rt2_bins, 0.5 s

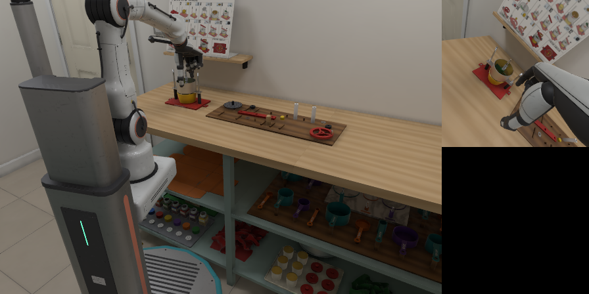R 620 -1 1047, 3 -1 -100, 100 -2 3, 72, tips 22 3 177, 21 131 179, 8 62 105, -14 59 92, -31 56 84. Base. Camera -795 -582 1495, 84 25 -48, 27 -96 -3

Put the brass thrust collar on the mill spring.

0 55 189 136 128 130 112 101 126 129 128 128 128 128 128 128 128 128 127 130 128 128 128 128 128 128
